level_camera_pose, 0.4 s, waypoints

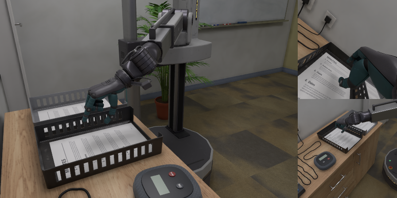R -165 347 674, -30 94 -14, -84 -33 -43, 32, tips 15 12 122, 15 83 123, 6 36 87, -9 32 78, -18 32 70. Camera 1216, 0 39 92, 100 1 0
R459587418470594486416467457032t500500500i500500500m500500500r500500500l500500500

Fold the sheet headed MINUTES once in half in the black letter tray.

R464603421501600502411502455032
